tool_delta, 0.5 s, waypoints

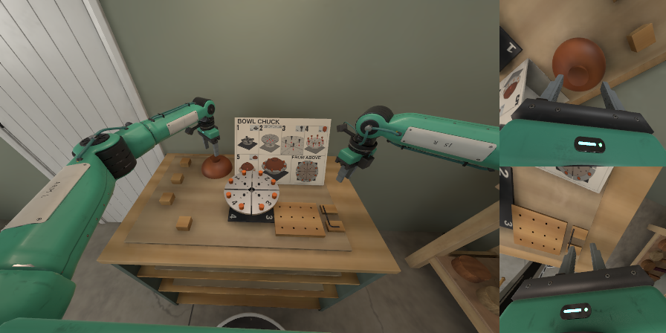R 330 415 412, 0 100 1, 89 0 45, 29. L -186 476 655, 0 100 -1, -69 1 73, 74. Base. Camera 603, 0 67 75, 100 0 0

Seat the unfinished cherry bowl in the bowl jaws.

L494491545 B500500500
